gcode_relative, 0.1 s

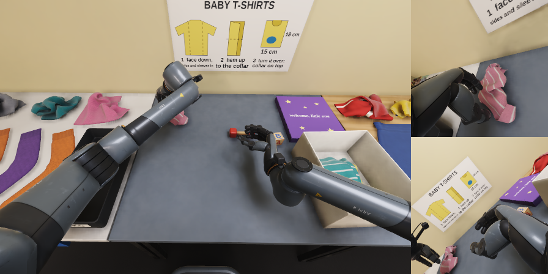R 535 -136 131, 63 75 -17, 77 -64 1, 30, tips 17 23 123, 26 70 125, 6 70 125, -15 70 121. L 732 143 93, 0 0 -100, -78 -62 0, 50, tips 17 -14 124, 27 -79 125, 6 -80 125, -16 -80 121. Base. Head 0 49. Camera 128 0 578, 66 0 -75, 0 -100 0

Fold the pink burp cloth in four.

T1 G91 G1 X0.0 Y0.0 Z0.0 A0.0 B0.0 C0.0 S30.1
T2 G91 G1 X0.8 Y0.2 Z-2.8 A0.0 B0.1 C0.4 S49.9
